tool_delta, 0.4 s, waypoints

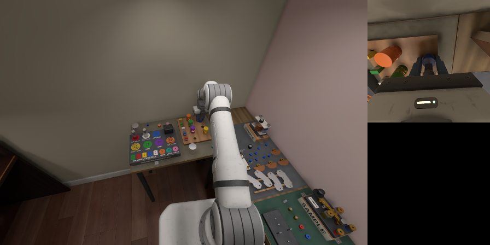R 122 777 762, 0 100 0, 97 0 23, 35. Base. Camera 1528, 0 73 69, 100 0 0

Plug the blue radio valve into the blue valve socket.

R499496467500500500489 B500500500
